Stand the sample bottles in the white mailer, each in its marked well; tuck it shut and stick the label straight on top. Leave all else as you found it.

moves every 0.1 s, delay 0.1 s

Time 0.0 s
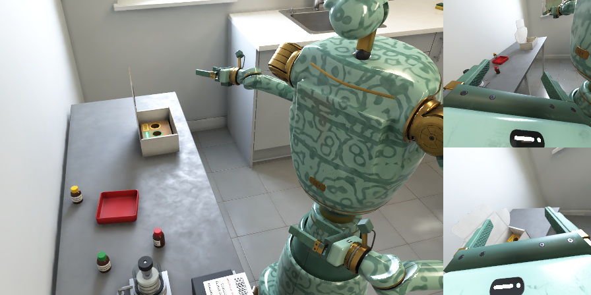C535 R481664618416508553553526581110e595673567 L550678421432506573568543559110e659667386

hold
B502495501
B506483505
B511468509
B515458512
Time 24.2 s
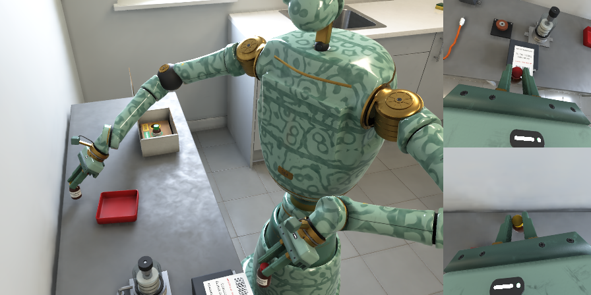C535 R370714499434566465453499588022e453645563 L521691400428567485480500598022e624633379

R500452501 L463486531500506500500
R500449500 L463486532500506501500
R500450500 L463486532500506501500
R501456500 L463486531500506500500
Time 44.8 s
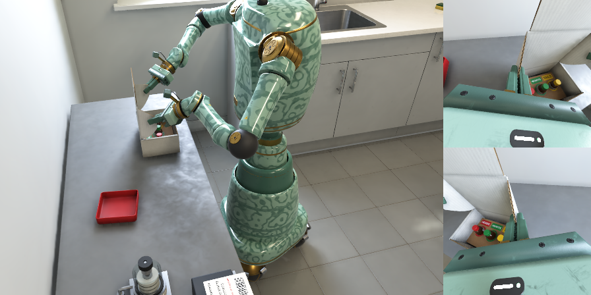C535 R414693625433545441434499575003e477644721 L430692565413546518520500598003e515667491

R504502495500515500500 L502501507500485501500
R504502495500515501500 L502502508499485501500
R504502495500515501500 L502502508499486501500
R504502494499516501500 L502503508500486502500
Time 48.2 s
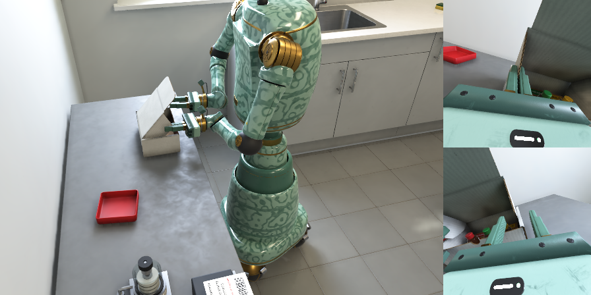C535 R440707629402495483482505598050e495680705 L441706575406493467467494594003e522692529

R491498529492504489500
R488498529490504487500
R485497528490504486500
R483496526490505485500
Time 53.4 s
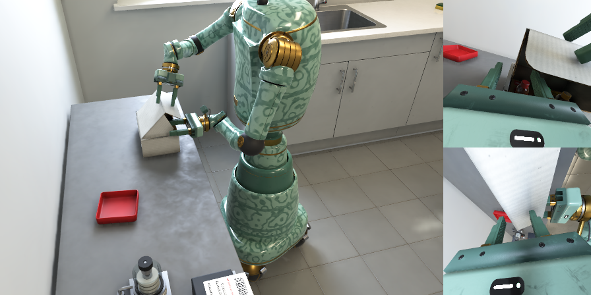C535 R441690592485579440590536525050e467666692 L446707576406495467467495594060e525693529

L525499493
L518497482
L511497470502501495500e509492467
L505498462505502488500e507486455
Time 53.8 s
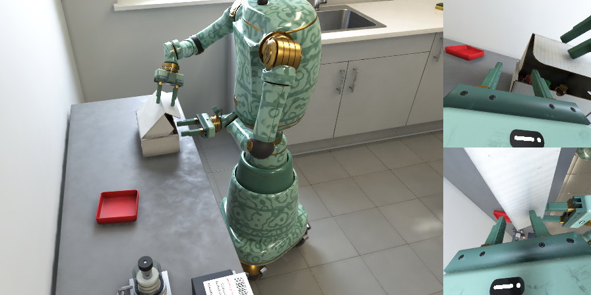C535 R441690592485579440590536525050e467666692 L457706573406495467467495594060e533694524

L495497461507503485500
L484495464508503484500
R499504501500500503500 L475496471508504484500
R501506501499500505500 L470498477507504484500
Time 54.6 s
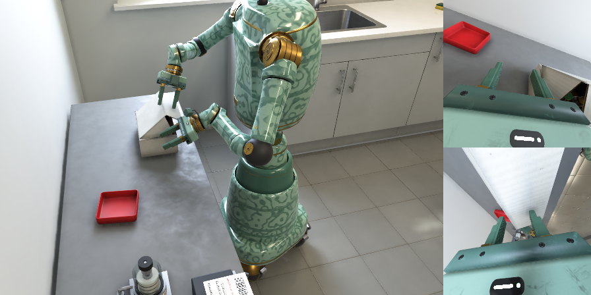C535 R442692592479576439587543524050e470669694 L440705549411543482475488596060e525678497

R498501501 L462502498508504483500
L464503499508504483500
L467503501508504483500
L469504504508504483500
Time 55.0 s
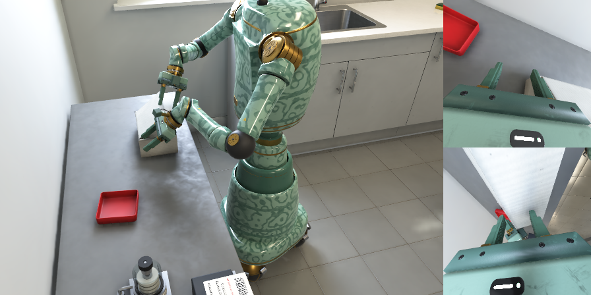C535 R442693592478576438587544524050e472670694 L425706548423563491476484596060e511670496

L472505509508504483500
L476506514508504484500
L481507520508504484500
L485509526508504483500
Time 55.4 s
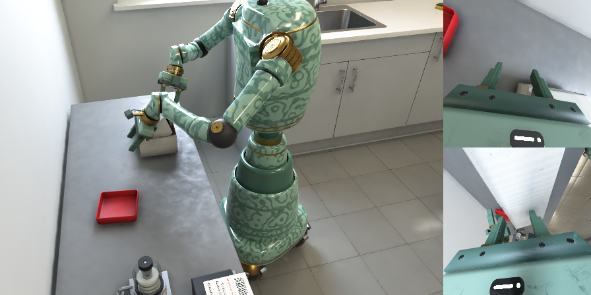C535 R442693592478576438587544523050e472670694 L411709552443582505478479595060e497664502

L489511533508504483500
L494512537507504484500
L497512540507504484500
L498513542507504484500
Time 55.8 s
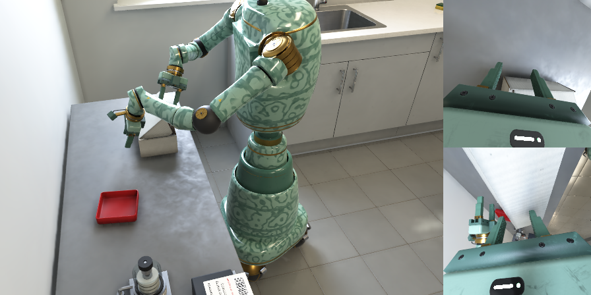C535 R442693592478576438587544524050e472670694 L405713566467592518477473594060e485660517

L503513540506503487500
L508512535504502491500
R496506500501500499500 L512510527503501495500
R491512498502500496500 L513508520
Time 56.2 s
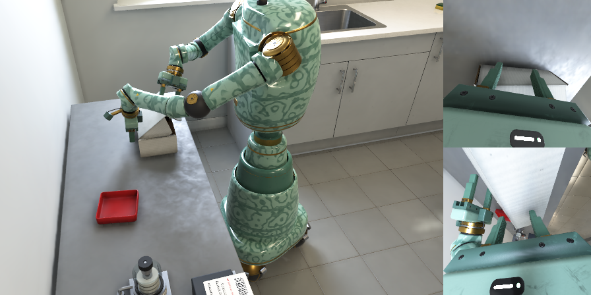C535 R442693593478576438586544524050e472670694 L406719583487595528477469592060e478657536

R488514497503500492500 L510506511
R487512497504500488500
R489508498504501487500
R490506498503501489500
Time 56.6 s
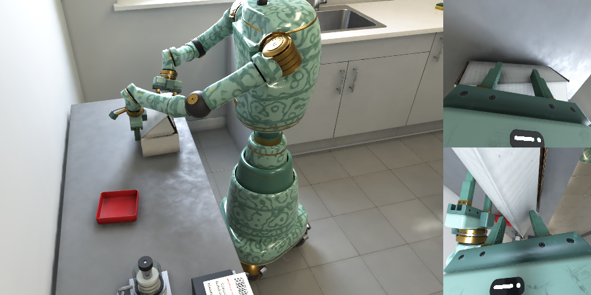C535 R438698592488580442591532525051e468669691 L410721588489595529477469592061e479659537

R493504499502500494500
hold
hold
R500500502499499505500
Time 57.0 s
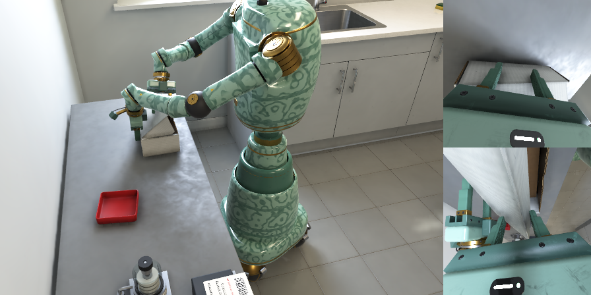C535 R436700591498583444594520526051e465667687 L410721588489595529477469592061e479659538

R502500503497498510500
R505506504497498511500
R508513504498499508500
R510516504500500502500
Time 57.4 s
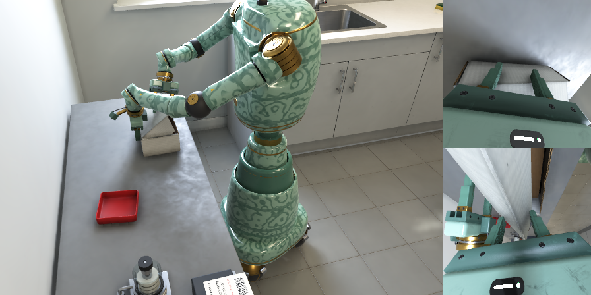C535 R437700592492581442592529527051e469669690 L410721589489595529477469592060e479659538

R510516504502500496500
R508511503504500489500 L500500500
R507507503505500484500
R506506502506500483500
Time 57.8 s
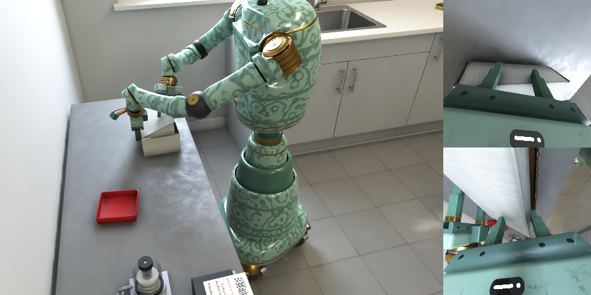C535 R441706593495582443593526528052e471671691 L410721589488595529476469592060e479660537

R506507502506500482500
R505508502506500482500
R504509502506500483500
R503511501504500487500
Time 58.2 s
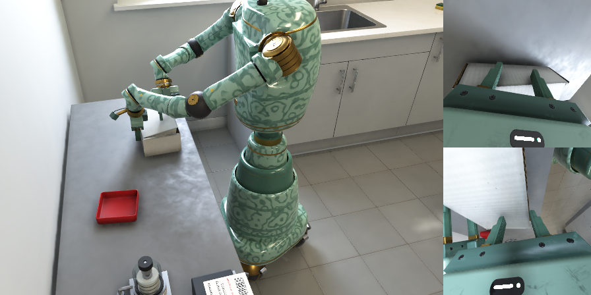C535 R443709594516585449596499529050e466668687 L410721589488595529476469592060e479660537

R502512501502500492500
R501507501
hold
hold
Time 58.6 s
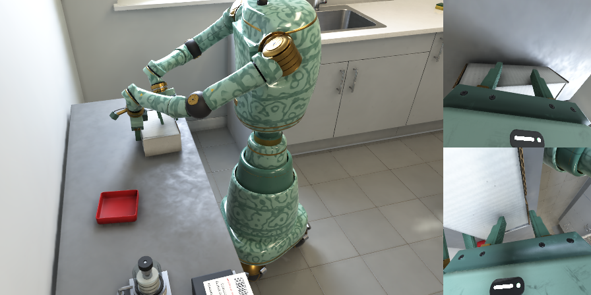C535 R444712594527583452595485529050e464667684 L410721589488595529476469592060e479660537

R500494502 L498489500500500500490
R500484504 L495477499
R499473504501500500500 L494469498
R499470505 L494466498
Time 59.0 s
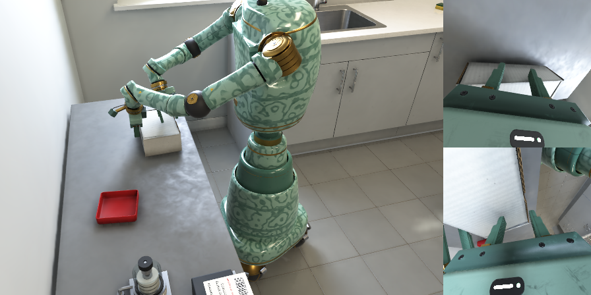C535 R444709595527583452595485528050e463666685 L409717589488595529476469592050e478658536

R499473504 L496470499
R500479502 L498477500
R500488501 L500487500
L501495500
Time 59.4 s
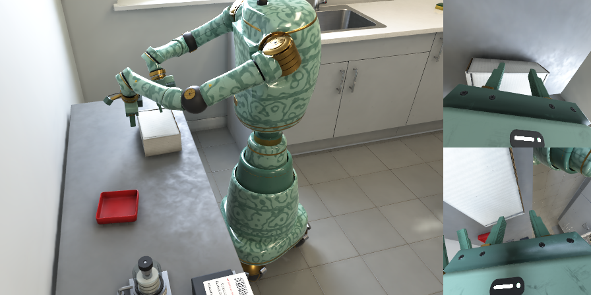C535 R443698596527584453595485528050e460660687 L407704588488595529476469592050e476653535

hold
L500500500
B500501500
B499508503
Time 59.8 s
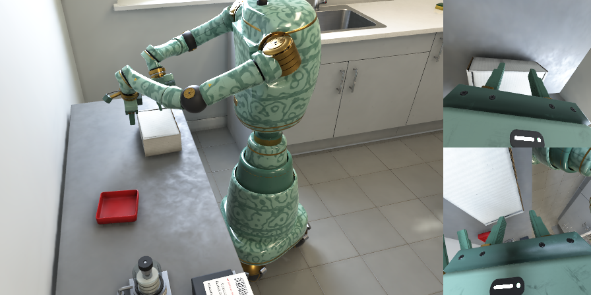C535 R443697596528584453595485528050e460659687 L407703588488595529476469592050e476652534

B498521508
B497534513
B497543516
B496545517
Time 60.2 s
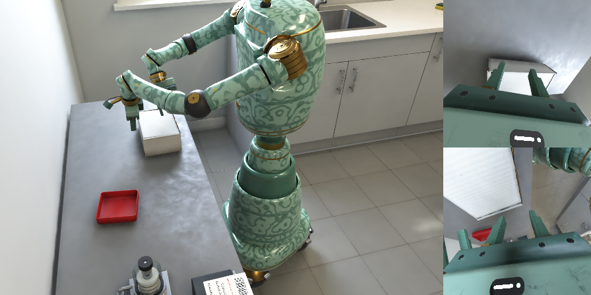C535 R447697583529584454594485531050e460659677 L411703574488595529474469591050e480652525

B496540515
B497531511
B499517506
hold
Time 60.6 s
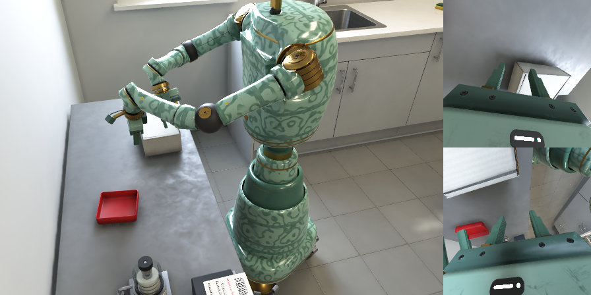C535 R452697564531584455593485535050e462659656 L417703553486595529470468590050e489652505

hold
hold
hold
hold
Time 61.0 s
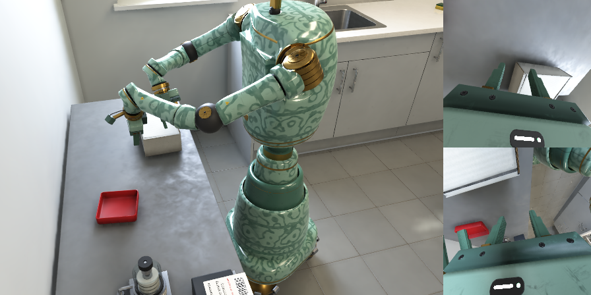C535 R452697563531584455592485535050e462659655 L417703553486595528470469590050e489652504

hold
hold
hold
hold
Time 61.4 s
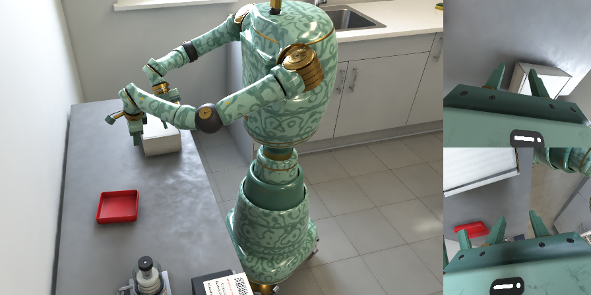C535 R452697563531584455592485535050e462659655 L417703552486595528470469590050e489652503

L510499492501497502500
L520498482502494504500
L529497473503492505500
L536496469504490506500
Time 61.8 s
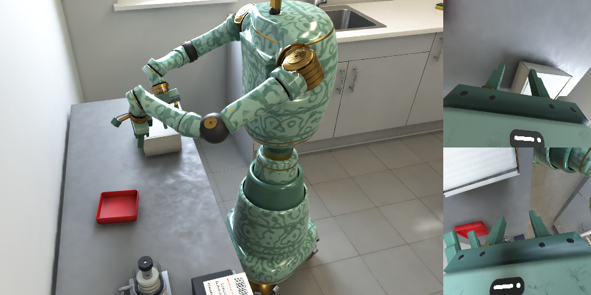C535 R452697563531584455592485535050e462659655 L423702547481594529466466588050e493656495

L539496467504489507500
L540496466504489507500
L539497467504489506500
L540497466504489506500
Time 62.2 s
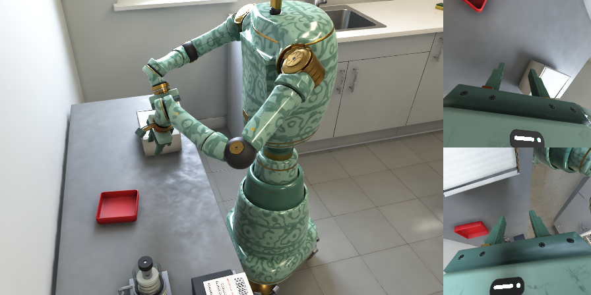C535 R452697563531584455592485535050e462659655 L440701533466589530456457579050e511662473

L539496466505489507500
L539496466504489507500
L539496466504489506500
L539496466504489507500
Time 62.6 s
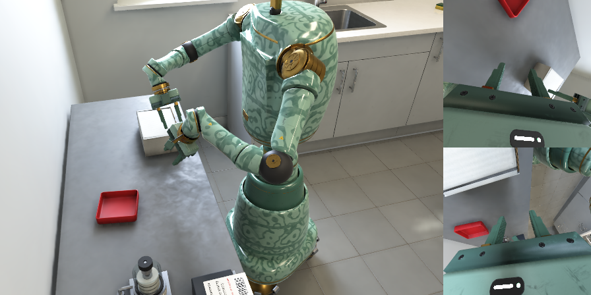C535 R452697563531584455592485535050e462659655 L456699518452583528448447567050e535662457

L539497465504489507500
L539496465504489507500
L538496465504489507500
L537496465503489507500
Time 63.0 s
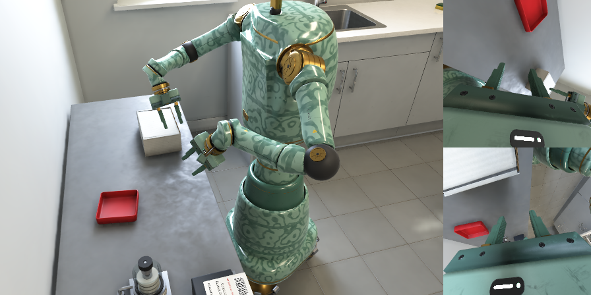C535 R452697563531584455592485535050e462659655 L474698502438575524444437554050e561649446

L532497467503490506500
L527498470503492506500
L524499472503493505500
L523499469503492505500
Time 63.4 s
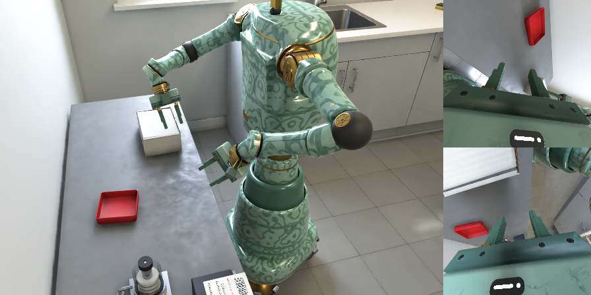C535 R452697563531584455592485535050e462659655 L487697488429568518443429542050e574622442

L523499466503492506500
L523500462503491506500
L523502456503489507500
L523503452504489507500
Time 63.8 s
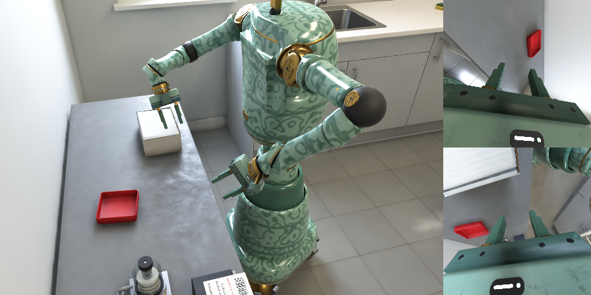C535 R452697563531584455592485535050e462659655 L497697472421561510444423531050e579608444

L522504452505489507500
L522504452504489507500
L522503452504489507500
L522503452504489507500
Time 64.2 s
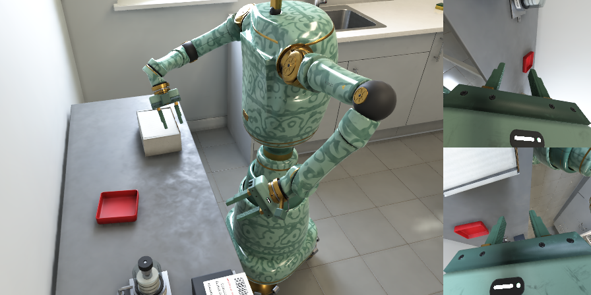C535 R452697563531584455592485535050e462659655 L507699450414552500449416517050e585605446

L521504451504489507500
L521504451504488507500
L521504451504488507500
L521503451504489507500
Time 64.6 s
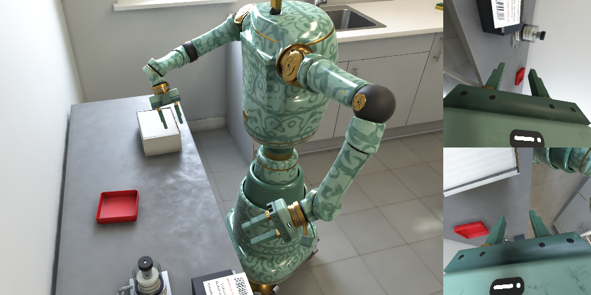C535 R452697563531584455592485535050e462659655 L517701428410543488457410504050e585607446

L521503453504489507500
L518503459503490506500
L513502468502492504500
L507501482502495502500
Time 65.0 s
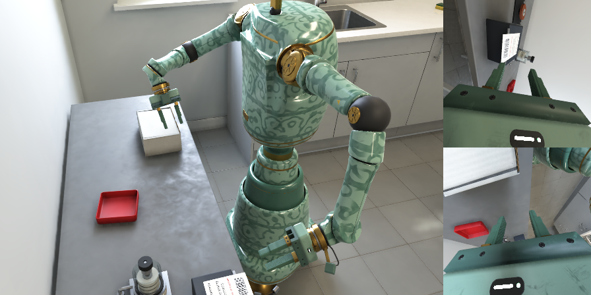C535 R452697563531584455592485535050e462659655 L525702411409536479465407494050e583614444

L502500493501497501500
hold
hold
L495509500
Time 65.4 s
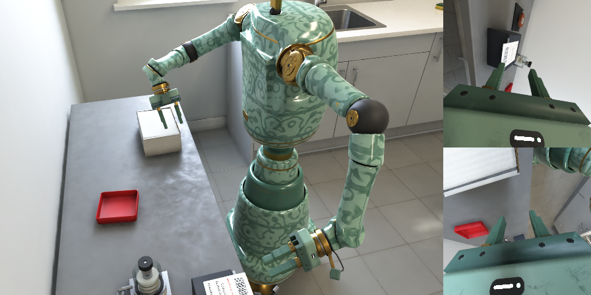C535 R452697563531584455592485535050e462659655 L526703406409534475467406491050e583615444

L489517500
L486521499499499500500
L485520498
L484516498
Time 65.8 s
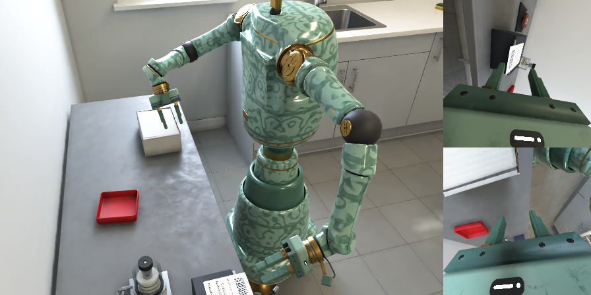C535 R452697563531584455592485535050e462659655 L521710406410534474467406491050e580622443

L484511497
L485508496
L487505496
L493502498
